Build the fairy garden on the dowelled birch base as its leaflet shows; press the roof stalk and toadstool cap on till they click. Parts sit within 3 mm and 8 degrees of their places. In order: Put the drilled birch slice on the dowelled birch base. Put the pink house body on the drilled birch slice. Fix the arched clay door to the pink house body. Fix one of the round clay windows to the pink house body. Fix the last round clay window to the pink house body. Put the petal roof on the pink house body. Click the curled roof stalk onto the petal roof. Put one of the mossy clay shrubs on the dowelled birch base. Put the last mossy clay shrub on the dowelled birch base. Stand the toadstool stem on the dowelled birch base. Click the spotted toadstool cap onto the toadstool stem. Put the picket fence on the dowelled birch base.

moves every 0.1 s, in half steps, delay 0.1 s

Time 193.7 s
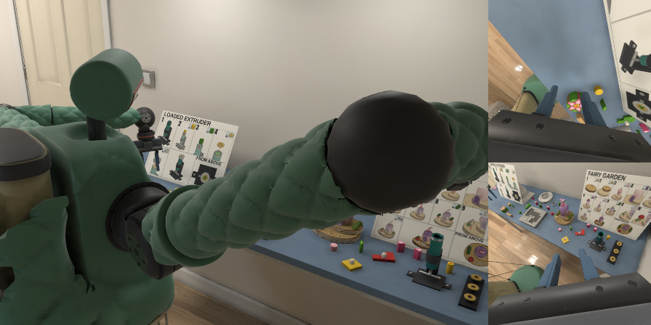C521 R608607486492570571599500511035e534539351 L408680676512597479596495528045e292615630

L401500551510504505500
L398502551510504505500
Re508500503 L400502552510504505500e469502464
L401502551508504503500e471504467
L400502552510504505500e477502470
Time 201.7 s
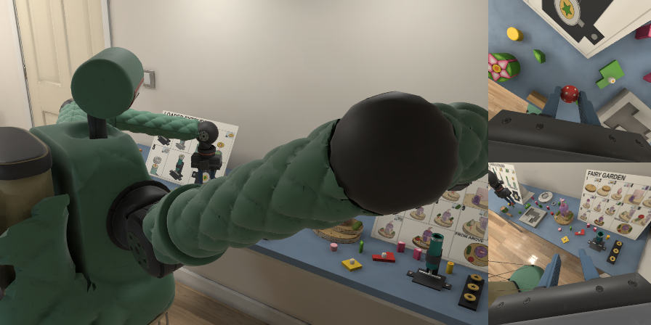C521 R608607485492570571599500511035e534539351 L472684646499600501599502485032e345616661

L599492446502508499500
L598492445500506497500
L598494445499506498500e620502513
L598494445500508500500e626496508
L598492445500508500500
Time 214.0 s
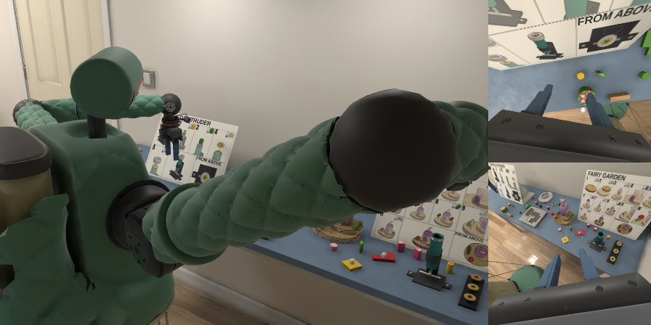C521 R608607486492570571599500511035e534539351 L430665681500600500554500416064e309614644

L418502573500510500500
L421502574500510500500e473504478
L422504572501510502500e480506483
Re508502506 L422504575501510502500e484508487
L421506576500512500500
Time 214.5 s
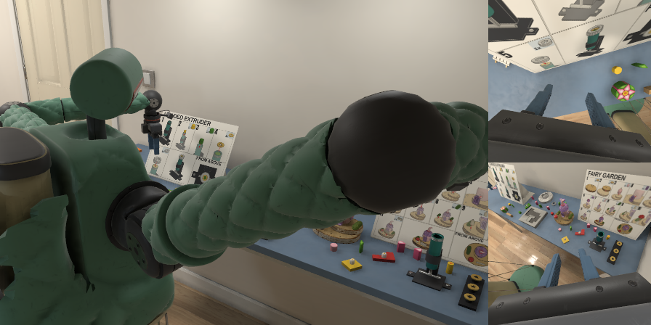C521 R608607486492570571599500511035e534539351 L408667701500600500545500411064e300614637

L426508577502512499500
L426512580503510500500
L433514582501510502500
L441522582501510502500
L460536582503510500500
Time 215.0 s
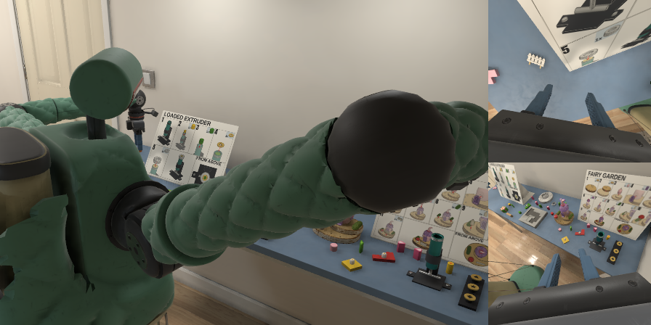C521 R608606486492570571599500511035e534539351 L388671723500600499535499406064e297615635

L481548582502510499500
L506560574500510500500
L522564565501510502500
L523560549503510500500
L517552532503508500500
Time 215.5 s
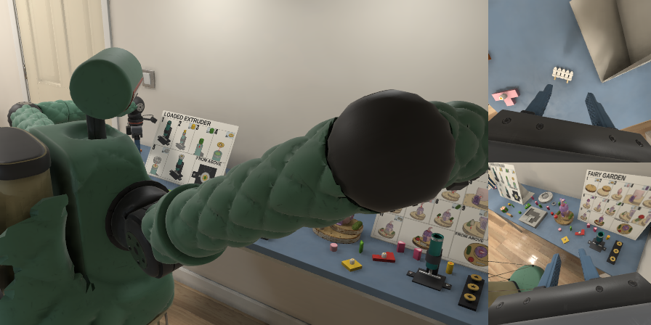C521 R608607486492570571599500511035e534539351 L384687745500600499525499403064e311616645

L510536515
L505520503e517500514
L502508496e509498508
L502500496e510500505
Le508502506
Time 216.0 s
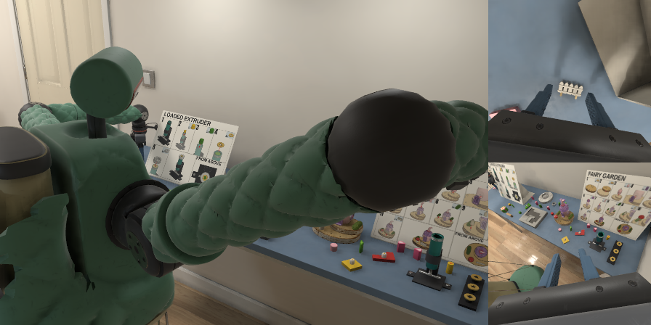C521 R608606486492570571599500511035e534539351 L386695749500600500523500403064e314617647

L502496499
hold
hold
hold
L502494496
L503494495
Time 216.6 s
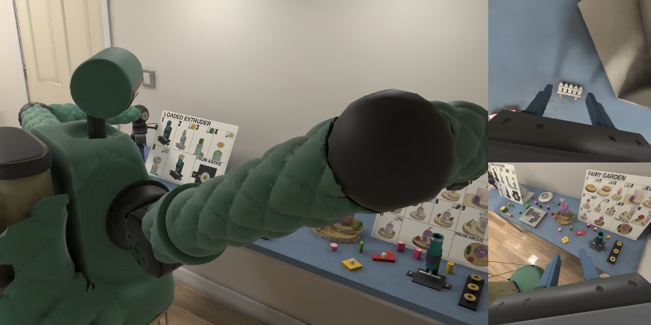C521 R608606486492570571599500511035e534539351 L386695749500600500523500403064e314617647

hold
hold
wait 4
L497504497
L497514497
L497520497
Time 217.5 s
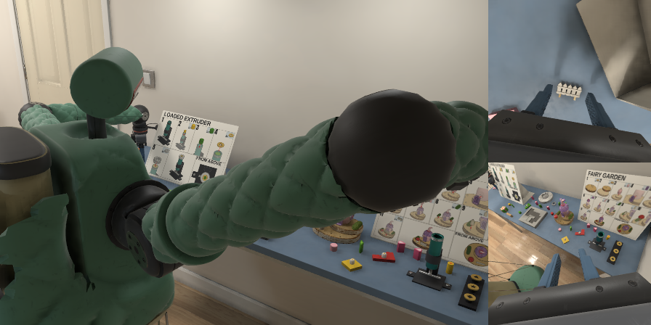C521 R608607486492570571599500511035e534539351 L386695748500600500523500403064e314617647

L500520497
L500518497
L500512497
L500504497
hold
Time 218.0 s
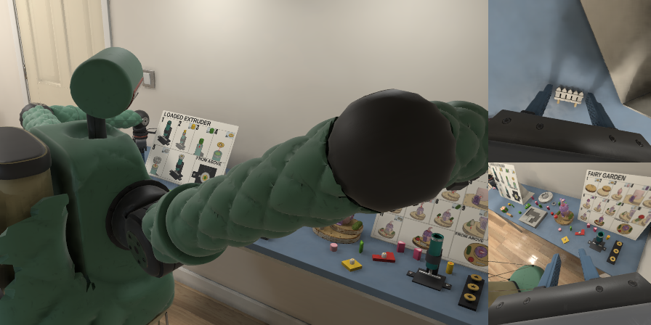C521 R608607486492570571599500511035e534539351 L386701748500600500523500403064e315617647

L499496498502500499497
hold
L499496498500500500497
L500496497
L500496497500500500497
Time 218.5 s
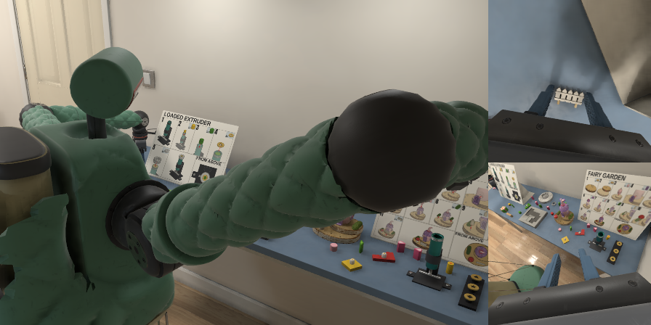C521 R608606486492570571599500511035e534539351 L386702748500600500523500403058e315617647

hold
L500496497500500500497
hold
L500496497501500502497
hold
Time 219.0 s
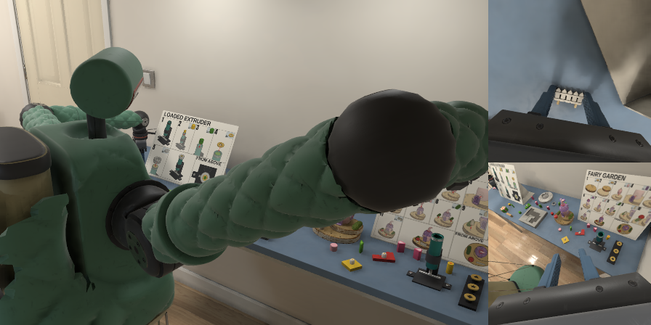C521 R608606486492570571599500511035e534539351 L386702748500600500523500403052e315618647

L499496498500500500497
L499496498500500500497
hold
L500496497500500500497
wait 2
L500482497
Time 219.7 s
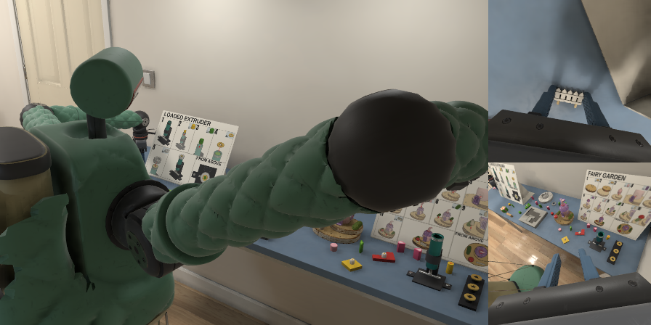C521 R608607486492570571599500511035e534539351 L386702748500600500523500403051e315618647

L499466496
L495442491
L491424481
L484408466
L484404453
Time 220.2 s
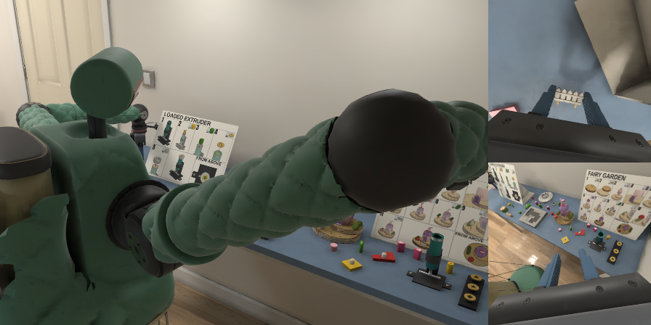C521 R608606486492570571599500511035e534539351 L385691746500600500523500403051e311616645

L502414435
L529436420
L550456414
L562468410500498500500
L568478410
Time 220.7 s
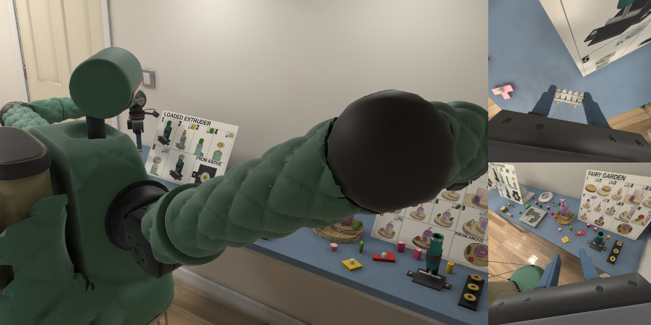C521 R608606485492570571599500511035e534539351 L389672729500600501523501403051e302614638

L571482407
L572484409
L575488409
L575490412
L576490413
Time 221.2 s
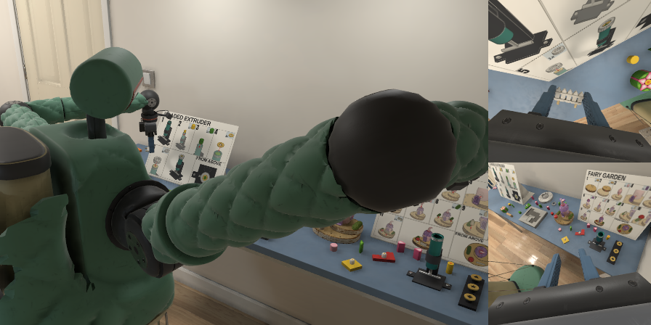C521 R608606486492570571599500511035e534539351 L408668706500600501524501403051e301614638

L574492415
L575494412
L575494412499498498500
Re507500505 L576494413e546498532
L576494413
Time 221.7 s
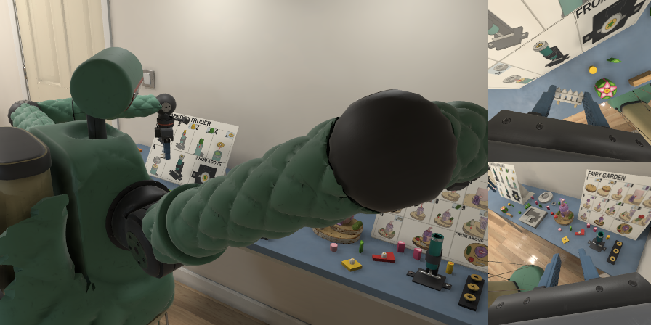C521 R608607486492570571599500511035e534539351 L428667684500600501524501403051e308614643

L582494405
L583496407
L576498416
L576496416
L574498415e582492537
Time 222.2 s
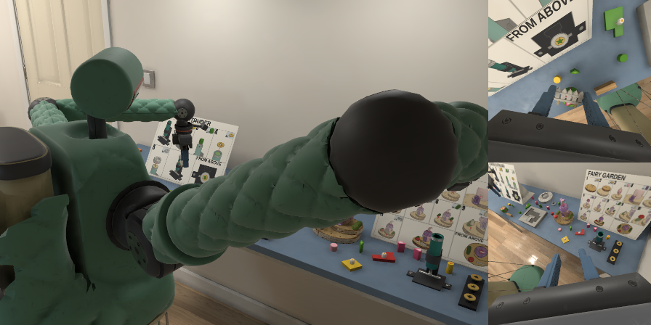C521 R608607486492570571599500511035e534539351 L449667662500600501525501403051e323613652

L574500415e590488536
L576498416
L576500416499498498500
L577500418
L575502419e610494527
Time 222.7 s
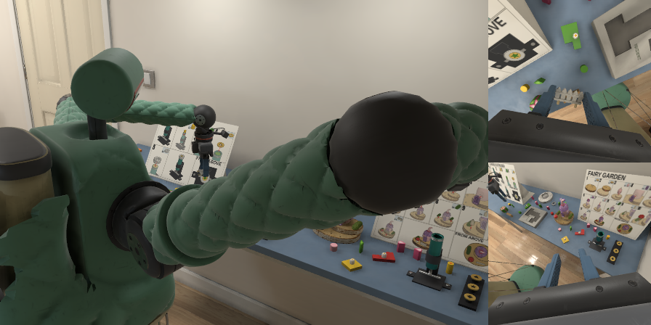C521 R608607485492570571599500511035e534539351 L470667640500600501525501403051e345612662

L575502419
L575502419
L575504419
L575504422e624496506
L578504422
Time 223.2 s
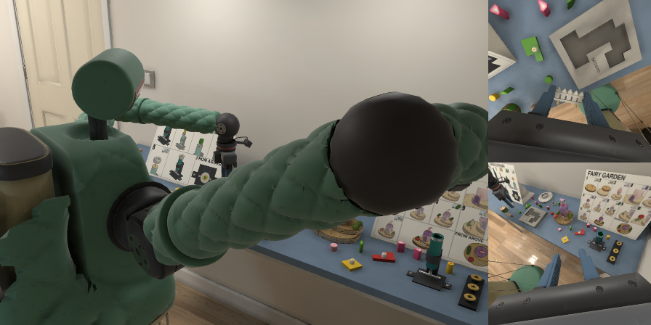C521 R608607485492570571599500511035e533539351 L491668619500600501526501403051e375611668

L577506423
L578510422
L578510425499498498500e622506485
L578514425e621506478
Re512502508 L581516425e624510472
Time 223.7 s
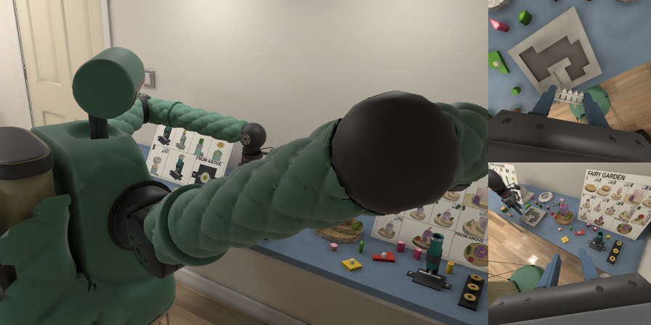C521 R609607485492570571599500511035e533539351 L515671596500600500526500404051e413611665

L580520428e622520466
L581522435e613518463
L581536441e609522458
L582540445
L585542445
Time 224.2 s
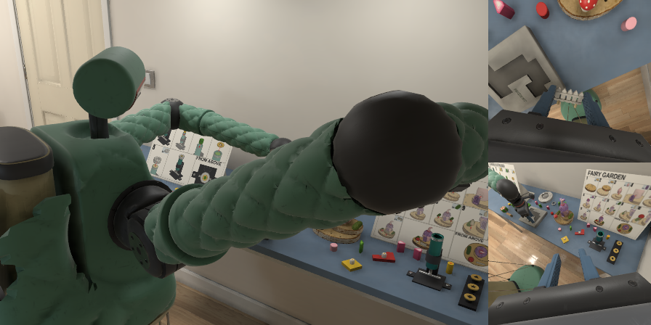C521 R608607485492570571599500511035e533538351 L536678580500600500526500404051e437614658

L582546448
L576544456502498499500
L559546465
L542542475e548528467
L519532489e524520482
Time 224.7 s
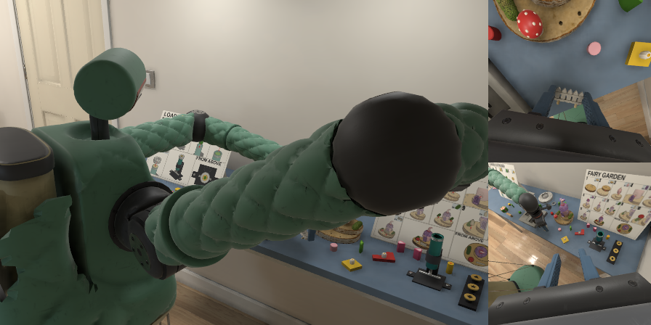C521 R609607485492570571599500511035e533538351 L557690567499600501527501404051e460622647

L504522499e509518492
L497510503e505512496
hold
hold
hold
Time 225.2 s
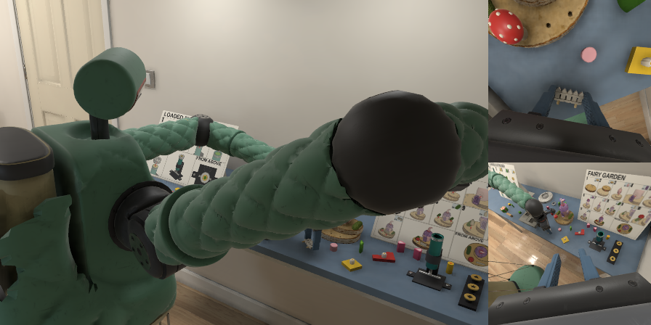C521 R608607485492570571599500511035e533538351 L560696566500600501527501404051e462624645

hold
hold
L497498503
L495500504
hold
hold
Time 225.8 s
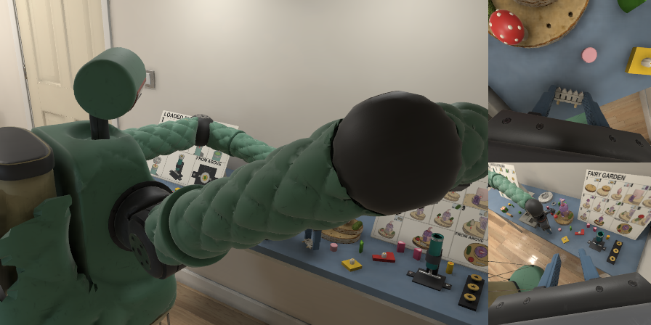C521 R608607485492570571599500511035e533538351 L560696566500600501527501404051e462625645

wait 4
L497506500
L497514500499500498500
L497518500
L498516501
L497512500
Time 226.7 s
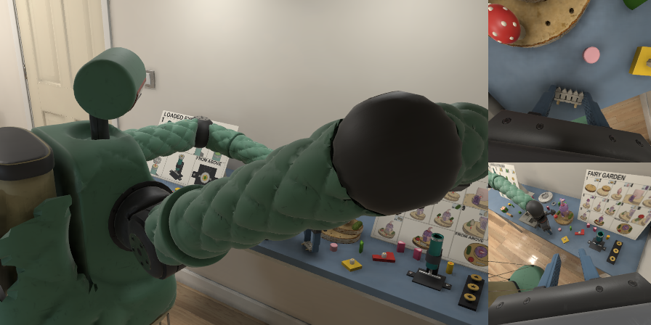C521 R608607485492570571599500511035e533538351 L559699566501600500527500404051e461626645

L497508500
L497504500
hold
hold
L497496500500500500510
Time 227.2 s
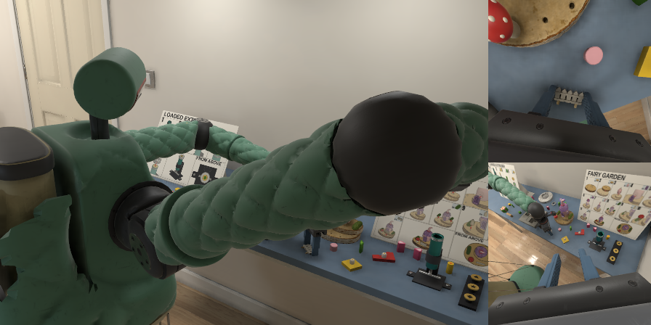C521 R608607485492570571599500511035e533538351 L559702566501600500527500404051e461628645

hold
hold
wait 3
L497486500
L497474500498500501503
L496472501496500511500
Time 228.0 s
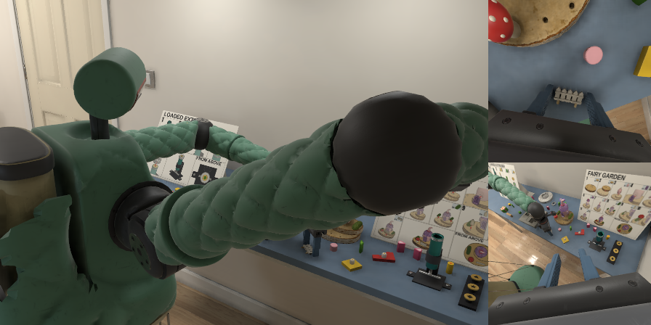C521 R608607485492570571599500511035e533538351 L559701566501600500527500404061e461628645

L494476500494500524500
L494476500492500533500e536496474
L496474498492500536500e542494469
L494472500490500538500e539500469
L496472498490500538500e544502465
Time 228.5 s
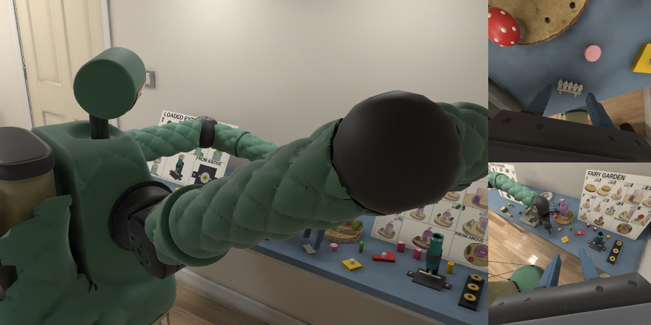C521 R609607485492570571599500511035e533538351 L559694566479598494527500404064e467625641

L496474501490500535500
L496480498490500535500
L494490500492500531500e535498467
L493506498494500524500e536482469
L496514501
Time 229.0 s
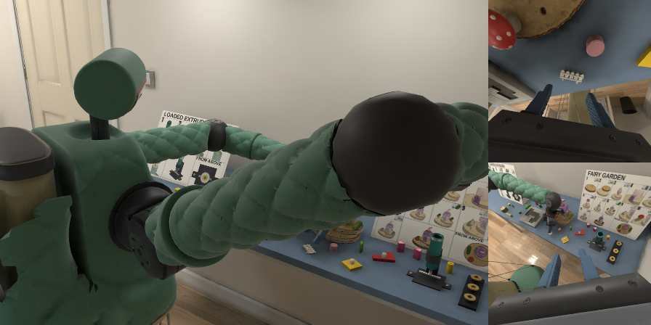C521 R608607485492570571599500511035e533538351 L558690566449585485527500404064e476625634

L497518500
L496508501500500500500
L496502501
hold
hold
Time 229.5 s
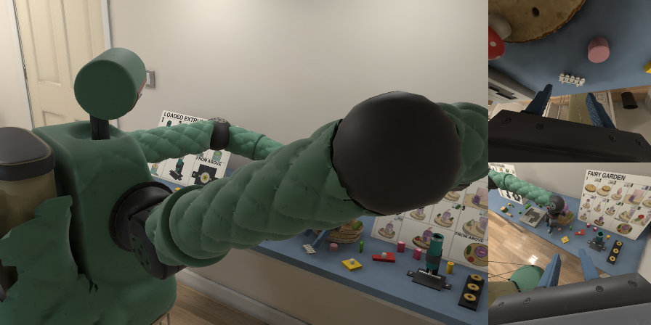C521 R608607485492570571599500511035e533538351 L558693566445582484527500404064e477624633

hold
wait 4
L497506500
L497516500
L497524500
L497522500
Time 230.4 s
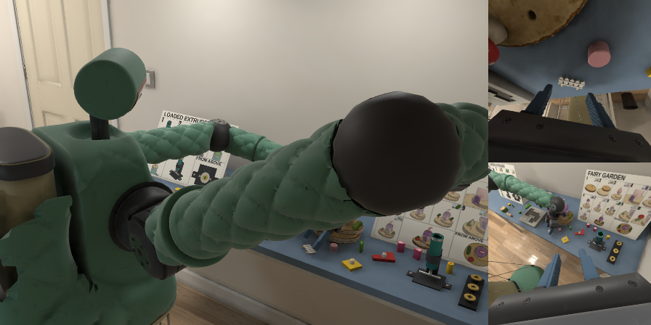C521 R608607485492570571599500511035e533538351 L558696566445582484527500404064e478626632

L497518500
L497514500
hold
L497500500
L497498500500500500497
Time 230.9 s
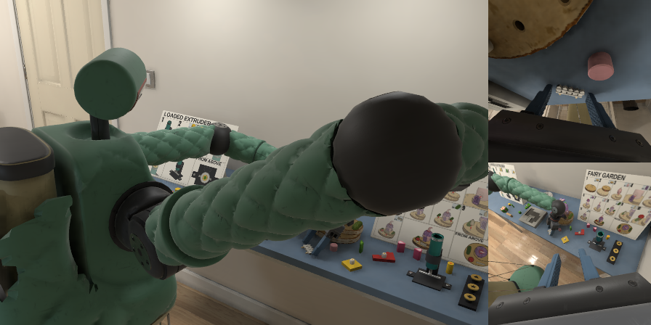C521 R608607485492570571599500511035e533538351 L558700566445582484527500404064e478628632

hold
L497496500500500500497
hold
L497496500500500500497
hold
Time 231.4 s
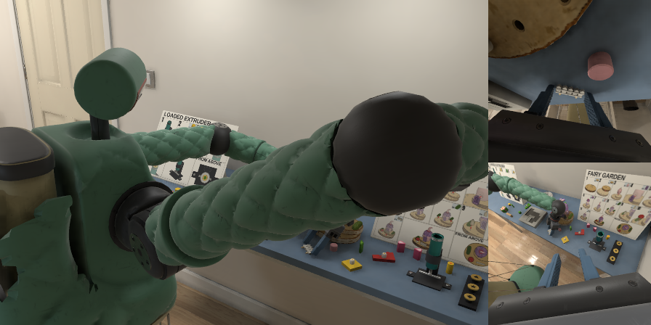C521 R608607485492570571599500511035e533538351 L558700566445582484527500404055e478628632

L498498501500500500497
hold
L497498500500500500497
hold
L497496500500500500497
hold
L497498500500500497497
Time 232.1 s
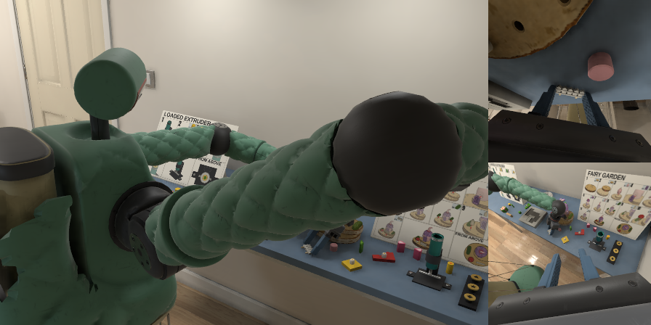C521 R608607485492570571599500511035e533538351 L558700566444582484527500404051e478628632

L497498500
L497496500500500500500
hold
hold
L498486501e511492491
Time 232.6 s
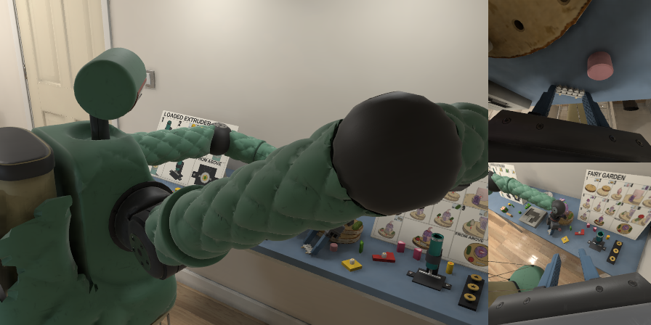C521 R608607485492570571599500511035e533538351 L558700566445582484527500404051e478628632

L498472501502500499500
L498460501506500495500
L501458502512498490500
L508460501521494485500
L510468499527494479500
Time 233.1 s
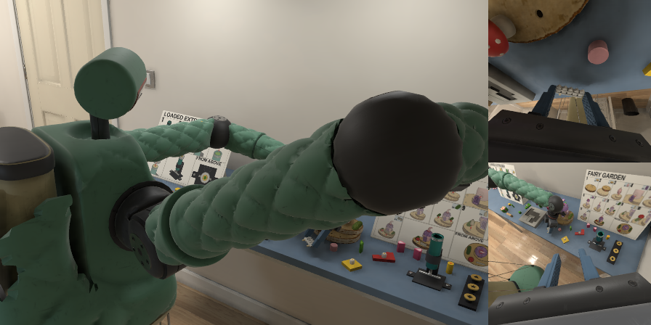C521 R608607485492570571599500511035e533538351 L558692566449585489529505404051e478622633

L514472498527492476500
L514472498527492476500
L516472497527492474500e514450485
L517472498527492474500
L520472501525490473500
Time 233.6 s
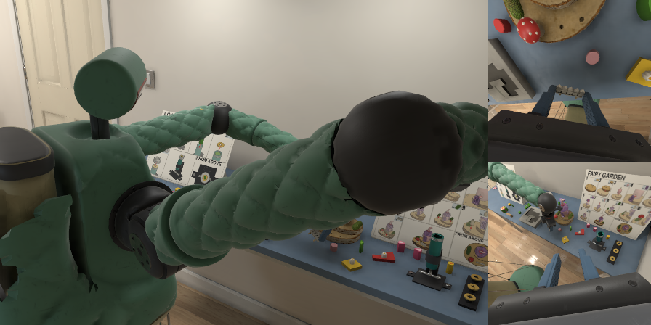C521 R608607485492570571599500511035e533538351 L563686566469595510539522411051e478609632

L523474502523490472500
L526476506525492471500
L529480509523492472500
L532484515522492470500
L528490518521492469500e509480487
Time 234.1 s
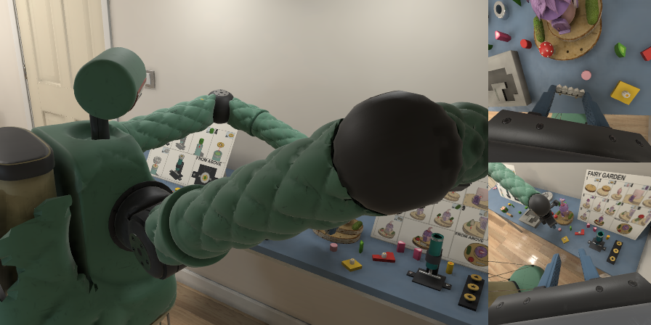C521 R608607485492570571599500511035e533538351 L571680567491595530553530421051e480598629

L530492522519492467500e509482487
L530494522519492467500e508490491
L527500525518492466500e509494489
L524502524518492466500
L517506525517494467500
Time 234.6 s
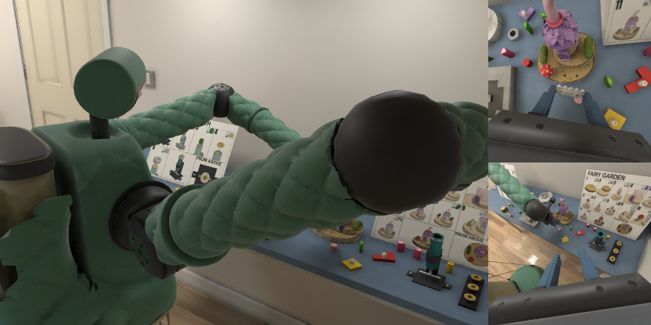C521 R608607485492570571599500511035e533538351 L579680574515587547567526430051e480592628

L512510526515494466500
L506512529514494464500
L504514526514496464500
L501514523514496464500e504516499
L500514518512496465500
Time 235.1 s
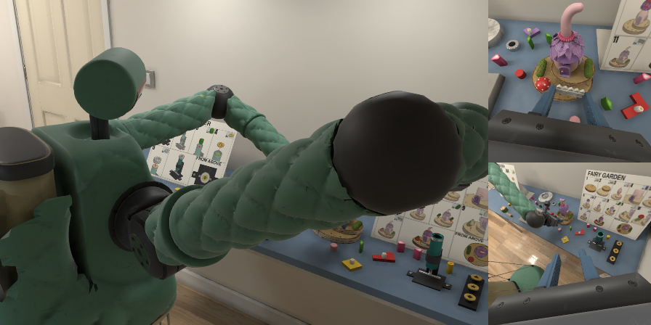C521 R608607485492570571599500511035e533538351 L582684580538571560577512437051e479594630

L502514511509498471500
L500516506506498479500
L498516501504500489500
L497518500502500496500
hold
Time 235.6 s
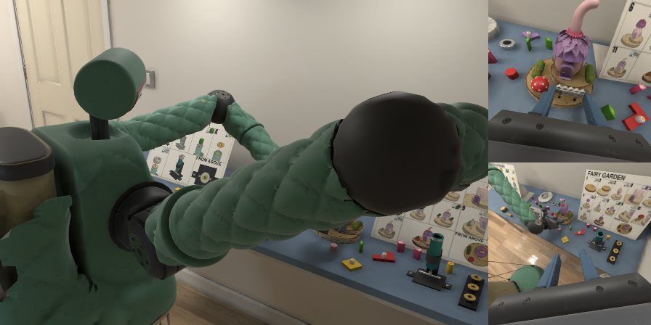C521 R608607485492570571599500511035e533538351 L582689582549558565579501439051e479598630

L497500500
hold
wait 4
L497504503500502500500
L497508503
L496510501499502498500e508508493
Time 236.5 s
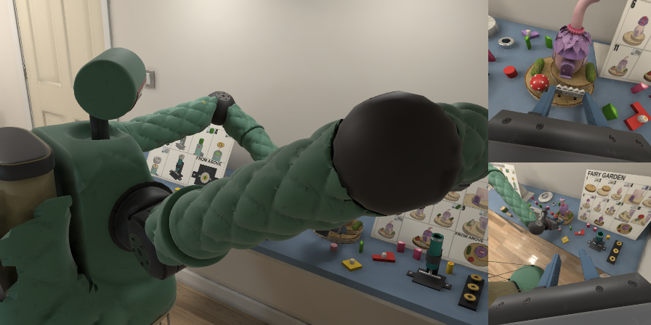C521 R608607485492570571599500511035e533538351 L582690583549558565579501439051e479600630

L497508500e509508492
L497508500
L497508500
L496508501
L497506500
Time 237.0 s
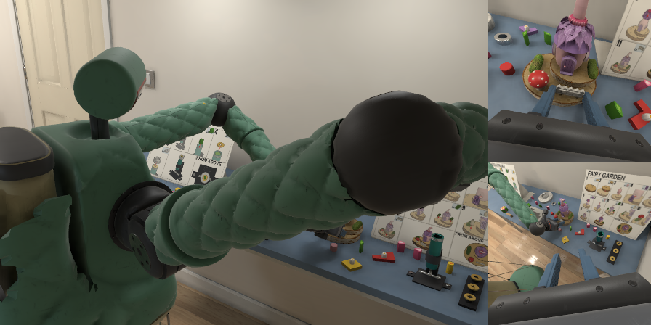C521 R608607485492570571599500511035e533538351 L582693583550558564578501438051e480601630

hold
L497500500
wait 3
L497500500500500500510
hold
hold
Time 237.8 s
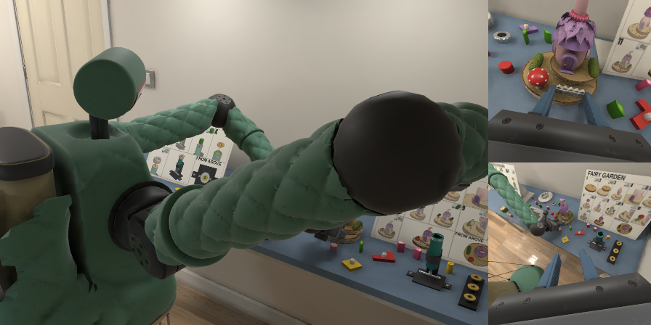C521 R608607485492570571599500511035e533538351 L582694583551557564578500438051e480602630

hold
hold
hold
hold
L493490495
L487484488
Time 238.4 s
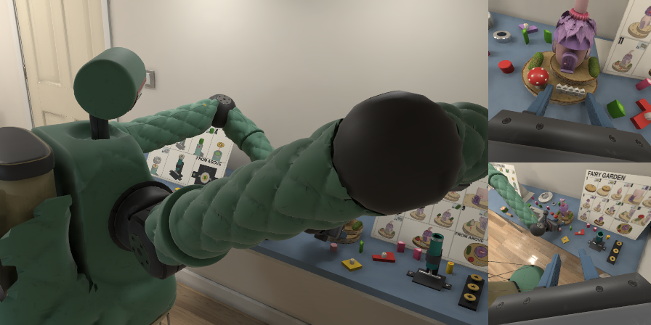C521 R608607485492570571599500511035e533538351 L582695583550558564578501438061e480602630

L478470477
L471456467e508478488
L465446456e508472488
L461440446e513472481
L456452440e517482477
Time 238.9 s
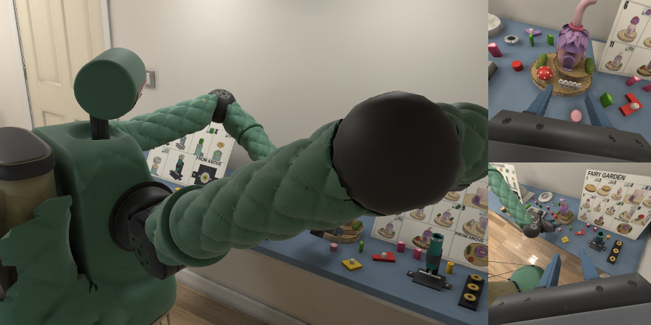C521 R608607485492570571599500511035e533538351 L577686575551558564578500438061e480597629

L455466436e520492477
L460476445e522496476
L469480458
L479484473
L486488483
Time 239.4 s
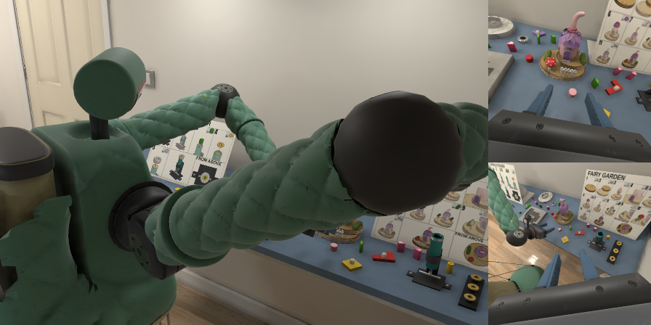C521 R609607485492570571599500511035e533538351 L567677560551558564578500438061e483592625

hold
L496496498
hold
hold
hold
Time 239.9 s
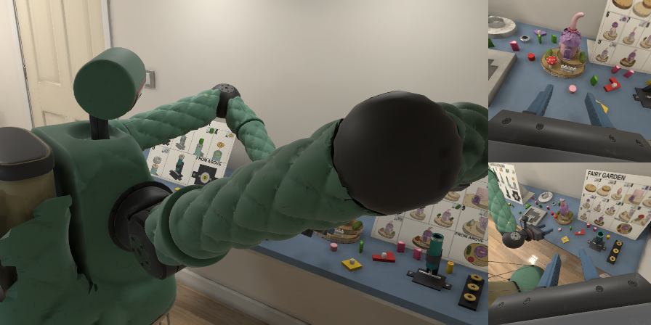C521 R608607485492570571599500511035e533538351 L565676558550558564578501438061e484592624

hold
hold
hold
hold
hold
